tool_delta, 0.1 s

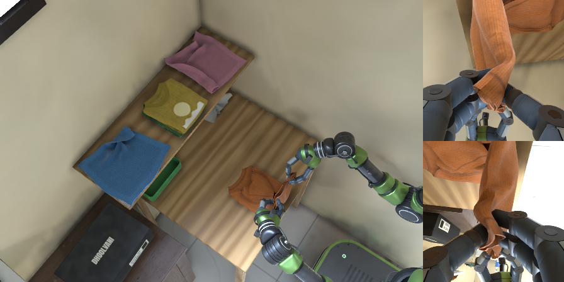R 237 1526 584, -52 70 -48, 80 21 -56, 0, tips 0 -7 146, 12 5 147, -12 5 147. L 170 1526 489, 33 64 69, -80 -21 57, 0, tips 0 7 146, 12 -5 147, -12 -5 148. Base. Camera 2493, -4 90 44, 100 4 0

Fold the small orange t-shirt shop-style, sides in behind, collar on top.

R503479503492500508500t500533478i500475485m500473484 L503521503508501491500t500467478i500525485m500528483 B500500500
